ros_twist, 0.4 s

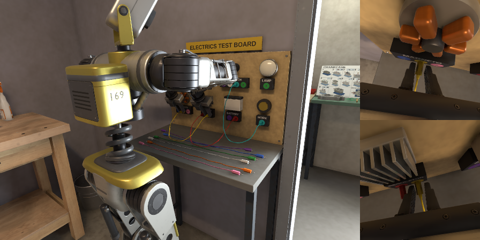R 595 47 121, 57 -2 -82, -4 -100 0, 21. L 594 236 120, 57 1 -82, 2 -100 1, 21. Base. Camera -417 -600 461, 73 62 -29, 63 -77 -5

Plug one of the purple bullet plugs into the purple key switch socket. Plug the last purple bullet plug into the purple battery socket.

right_twist: {linear: {x: -0.104, y: -0.004, z: 0.033}, angular: {x: 0.02, y: 0.06, z: -0.14}}
right_gripper: {position: 0.021}
left_twist: {linear: {x: -0.101, y: -0.004, z: 0.039}, angular: {x: 0.00, y: 0.00, z: 0.22}}
left_gripper: {position: 0.021}
cmd_vel: {linear: {x: 0.000, y: 0.000}, angular: {z: 0.000}}
